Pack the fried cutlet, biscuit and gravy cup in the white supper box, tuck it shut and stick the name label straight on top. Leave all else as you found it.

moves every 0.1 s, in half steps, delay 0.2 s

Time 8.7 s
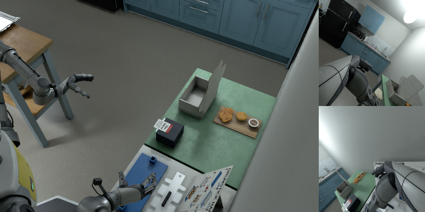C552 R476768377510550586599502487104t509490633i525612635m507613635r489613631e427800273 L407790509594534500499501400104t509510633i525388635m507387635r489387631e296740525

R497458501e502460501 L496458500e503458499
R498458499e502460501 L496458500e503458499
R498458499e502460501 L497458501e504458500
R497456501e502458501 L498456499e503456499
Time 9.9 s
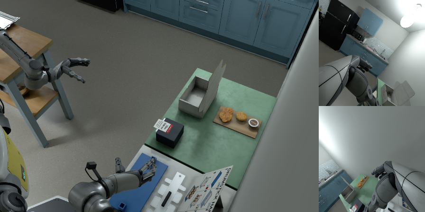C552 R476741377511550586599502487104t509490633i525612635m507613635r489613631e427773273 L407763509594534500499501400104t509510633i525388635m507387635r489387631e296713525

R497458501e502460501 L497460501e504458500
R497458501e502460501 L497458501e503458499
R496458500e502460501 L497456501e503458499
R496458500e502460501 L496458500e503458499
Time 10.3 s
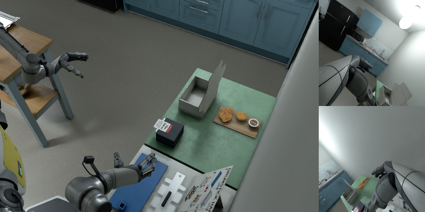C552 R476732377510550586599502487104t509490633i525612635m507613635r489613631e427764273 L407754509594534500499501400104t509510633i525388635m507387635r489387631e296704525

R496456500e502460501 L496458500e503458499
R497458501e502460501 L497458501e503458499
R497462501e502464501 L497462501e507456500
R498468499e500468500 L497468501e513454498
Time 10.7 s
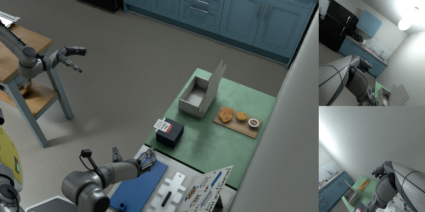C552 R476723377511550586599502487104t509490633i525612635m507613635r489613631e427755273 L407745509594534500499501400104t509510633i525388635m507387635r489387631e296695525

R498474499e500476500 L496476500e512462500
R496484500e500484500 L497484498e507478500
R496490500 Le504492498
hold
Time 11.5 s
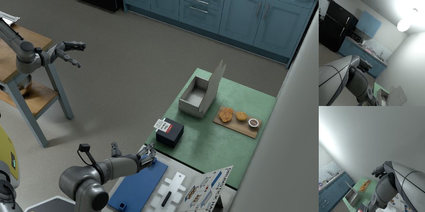C552 R476717377510550586599502487104t509490633i525612635m507613635r489613631e426747272 L407738509594534500499501400104t509510633i525388635m507387635r489387631e297686525

B501502498
B502507493
B504514487
B506521480
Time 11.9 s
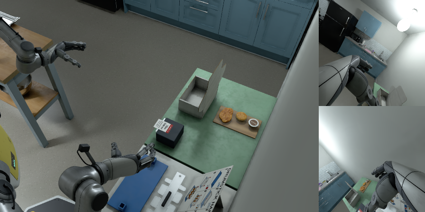C552 R476717376511550586599502486104t509490633i525612635m507613635r489613631e426747273 L408738509594534499499502400104t509510633i525388635m507387635r489387631e297686526

B508528473
L496500507 B510535466
B513541460
B515547455
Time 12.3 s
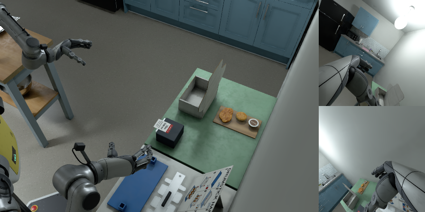C552 R472717376518550585598502478104t509490633i525612635m507613635r489613631e414746277 L416738514594534492491501400104t509510633i525388635m507387635r489387631e307686540

B516552451
B518556446
B520560441
B521563438
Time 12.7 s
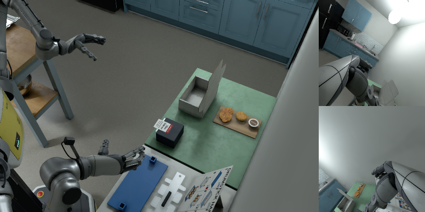C552 R467717377530550581593502464104t509490633i525612635m507613635r489613631e395747287 L431738521591534478476501403104t509510633i525388635m507387635r489387631e328686563

B521565436
B522567435
B523569433
B523569432
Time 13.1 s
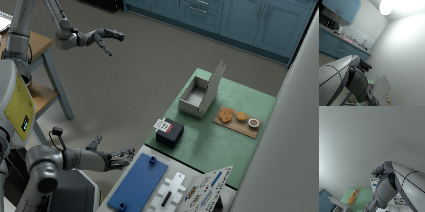C552 R460717378543550575586502449104t509490633i525612635m507613635r489613631e377747299 L449738527587534463461501408104t509510633i525388635m507387635r489387631e350686581

B523568433
B523568434
B522566436
B520563439
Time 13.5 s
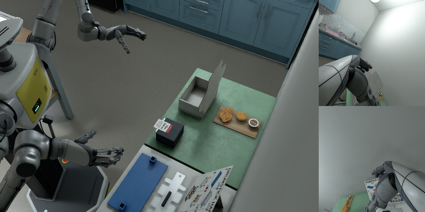C552 R453717381558550565574502433104t509490633i525612635m507613635r489613631e356747320 L472738529577534447443501418104t509510633i525388635m507387635r489387631e386686602

B519559442
B518556446
B517551450
B515546455
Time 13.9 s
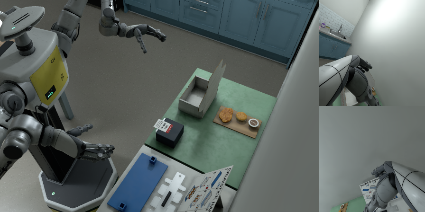C552 R447716386569550552559502419104t509490633i525612635m507613635r489613631e337747348 L494738527565534432428501431104t509510633i525388635m507387635r489387631e429686617

B512541461
B510535467
B508528473
B506521480
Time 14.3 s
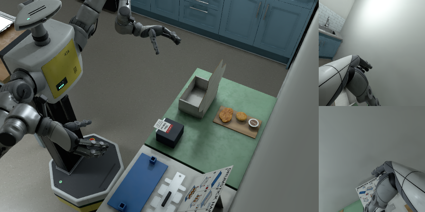C552 R444717389575550543549502413104t509490633i525612635m507613635r489613631e330747365 L508738523556534425420501440104t509510633i525388635m507387635r489387631e454686621

B504514487
B502507493
B500503496
B498506495
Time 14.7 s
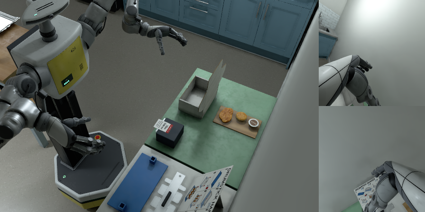C552 R443716391577550540545502411104t509490633i525612635m507613635r489613631e328747371 L513738522553534422417501444104t509510633i525388635m507387635r489387631e462686621

B496512491
B495519485
B493525480
B492531476
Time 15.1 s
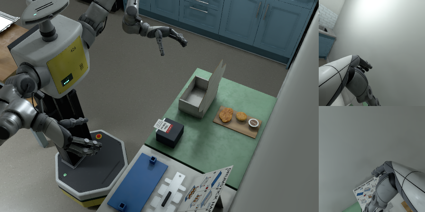C552 R440717391578549539543502410104t509490633i525612635m507613635r489613631e326747375 L512738521552534422416502446104t509510633i525388635m507387635r489387631e465686622

B490537472
B489543467
B488547463
B487551460
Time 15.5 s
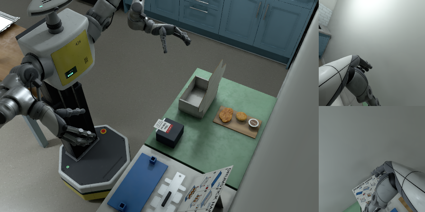C552 R434717401580550532536502407104t509490633i525612635m507613635r489613631e320746391 L517738524545534418412501452104t509510633i525388635m507387635r489387631e476686628

B486555457
B486560454
B485563451
B484566449
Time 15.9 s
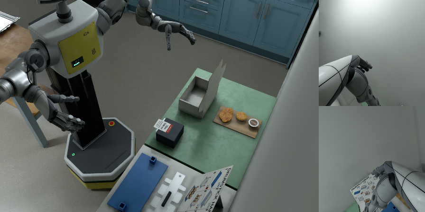C552 R424717417584550521523502403104t509490633i525612635m507613635r489613631e309747427 L523738528533534412406502465104t509510633i525388635m507387635r489387631e500686637

B483569446
B483570445
B483571445
B483572445
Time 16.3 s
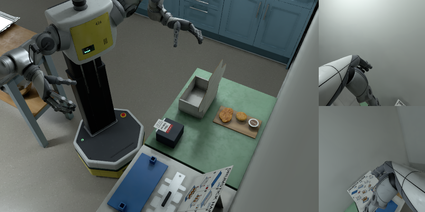C552 R415717438587550507507502400104t509490633i525612635m507613635r489613631e303747465 L531738531519534408402501481104t509510633i525388635m507387635r489387631e525686642

B483572444
B484571444
B484571445
B484569447
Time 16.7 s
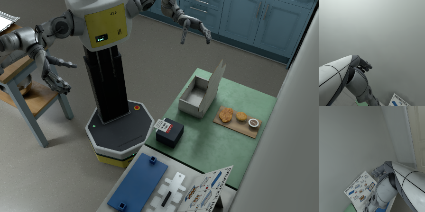C552 R411717457587550494492502400104t509490633i525612635m507613635r489613631e304747496 L539738533505534406400501495104t509510633i525388635m507387635r489387631e546686644

B484567448
B484563450
B485560453
B486557456
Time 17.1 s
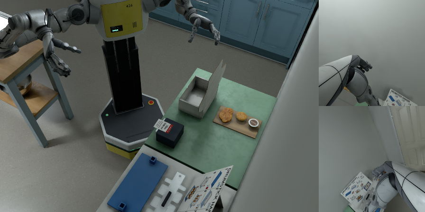C552 R410717479585550481476502403104t509490633i525612635m507613635r489613631e310747534 L548738533490534407401501511104t509510633i525388635m507387635r489387631e572686641

B487553459
B488548463
B489543466
B490538470
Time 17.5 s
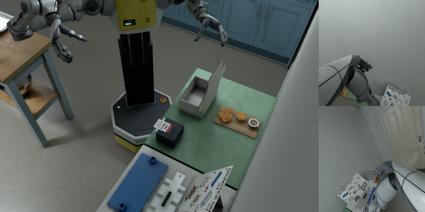C552 R411717497581550470464502407104t509490633i525612635m507613635r489613631e319747566 L556738533478534409403501524104t509510633i525388635m507387635r489387631e594686637

B491533474
B493527479
B495520484
B496514489
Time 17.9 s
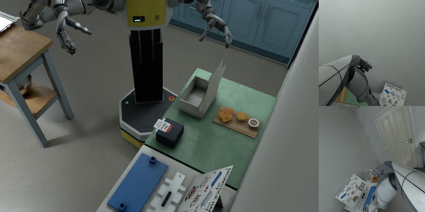C552 R413716509578550463456502410104t509490633i525612635m507613635r489613631e328747587 L560738532470534411405501532104t509510633i525388635m507387635r489387631e609686632

B497508494
hold
hold
hold
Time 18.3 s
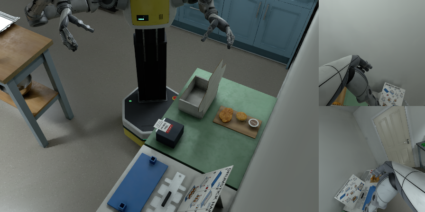C552 R414717512577550461453502412104t509490633i525612635m507613635r489613631e332747594 L562738531468534412406501535104t509510633i525388635m507387635r489387631e614686629

hold
hold
hold
R502494504 L502496504
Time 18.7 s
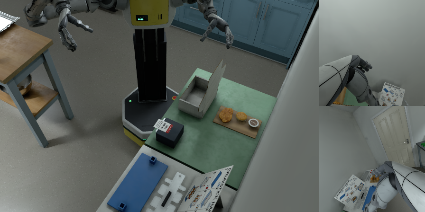C552 R413717512577550461454502411104t509490633i525612635m507613635r489613631e332747595 L561738531468534412406501535104t509510633i525388635m507387635r489387631e614686629

R501484503e501486498 L501484503e499484497
R501468503e501470498 L501468503e498466496
R500454504e501456498 L501454503e498456499
R501448505e502454497 L501450505e501458503
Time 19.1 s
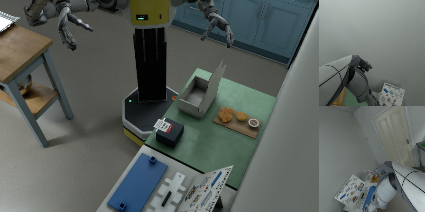C552 R414714512577550461454502411104t509490633i525612635m507613635r489613631e332745595 L561736531468534412406501535104t509510633i525388635m507387635r489387631e614685630

R502450504e502454497 L502450504e500458500
R501460503e501462498 L502460504e497454494
R501476503e500476500 L501478503e494462490
hold
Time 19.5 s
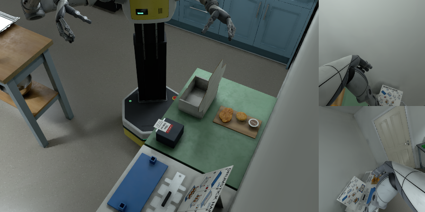C552 R414704513577550461454502411104t509490633i525612635m507613635r489613631e332735594 L561725532468534412406501535104t509510633i525388635m507387635r489387631e615676630

hold
hold
hold
hold
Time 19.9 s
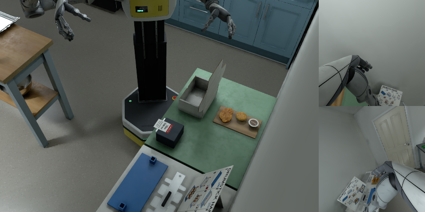C552 R414702512577550461454502411104t509490633i525612635m507613635r489613631e332732595 L561724531468534412406501535104t509510633i525388635m507387635r489387631e614671629

R500494539515504497500t500503501i500497501m500497500r500497500 L526512503517492519500t500497501i500503501m500503500r500504500
R500490576535508495500t501507501i500493501m500493500r500493500 L548528505533482538500t501495501i500505501m500505500r500505500
R505484607548512493500t501509500i500490500m500490500r500490500 L565536508543476550500
R507484620556514491500t502510500i500490499m500489500r500490500 L571542509548476553500t500499500i500499500m500501500r500502500
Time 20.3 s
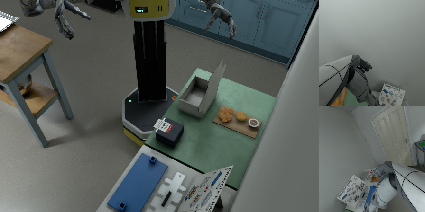C552 R413702517577551463452510413103t509492634i525610636m507611635r489611631e332731596 L564726531468539413405490530103t509508634i525389635m507389635r489389631e616673631

R509498607562514489500t502509500i500491499m500490500r500490500 L573544505548476556500t500494501i500501500m500502500
R516518581564512489500t502510500i500491500m500490500r500490500 L571544502548476556500t500500499i500501500m500501500
R523542548564512489500t502510500i500491500m500490500r500489500 L567544500549476554500t500498500m500501500
R529560522565514487500t502510500i500490500m500489500r500489500e510456494 L567546500549474554500t500492501i500504501m500503500
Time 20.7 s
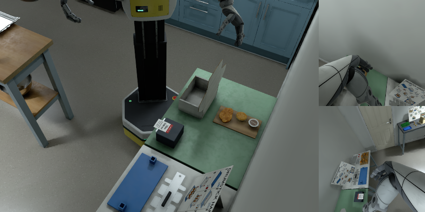C552 R415701540579557477445547431076t511504634i525596635m507597635r489598631e330715604 L579736533465554423415447502094t510503635i525393636m507393635r489392631e624685638

R534572506564514486500t502510500i500490500m500489500r500489500 L568548502546472557500t500502500i500500499m500499500
R540582495562514485500t501509500i500495500m500495500r500495500 L566550506540470558500i500499499m500499500
R545588487562514485500t500503500i500495500m500495500r500495500 L560552507533464559500
R546592485562516485500t500502500i500496500 L555554509526458559500
